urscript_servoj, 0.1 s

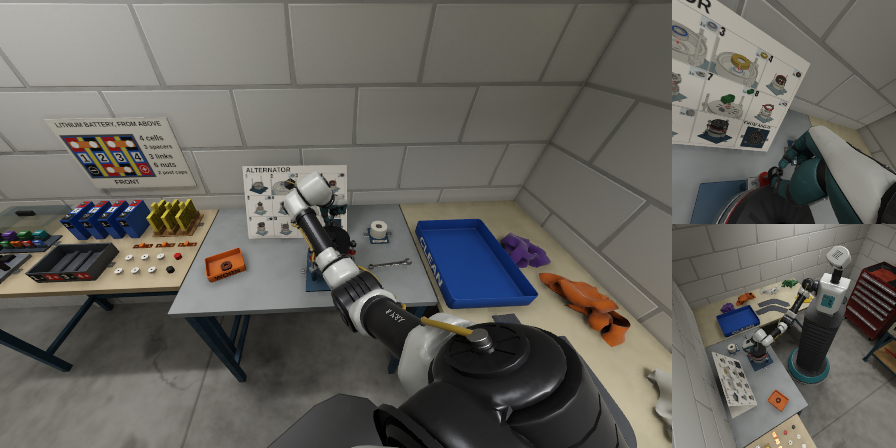R joints 40 12 67 -22 -87 55, 584 -424 185, 0 0 -100, 43 -90 0, 6, tips 15 32 125, 15 61 125, 7 44 65, -10 41 58, -22 40 53. Torso joints 443. Base. Head -37 41. Camera 60 -54 733, 60 -45 -66, -60 -80 0
servoj([0.7019, 0.2131, 1.1710, -0.3785, -1.5191, 0.9686])
rq_move(240)
set_thumb([0.015, 0.032, 0.125])
set_index([0.015, 0.061, 0.125])
set_middle([0.007, 0.044, 0.065])
set_ring([-0.010, 0.041, 0.058])
set_little([-0.022, 0.040, 0.053])
set_torso([0.443])
set_base([0.000, 0.000, 0.0000])
set_head([-0.6466, 0.7218])

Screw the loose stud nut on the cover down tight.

servoj([0.5964, 0.3297, 1.3656, -0.0156, -1.3983, 0.4866])
set_thumb([0.015, 0.032, 0.124])
set_index([0.015, 0.060, 0.125])
set_base([0.000, 0.000, 0.0002])
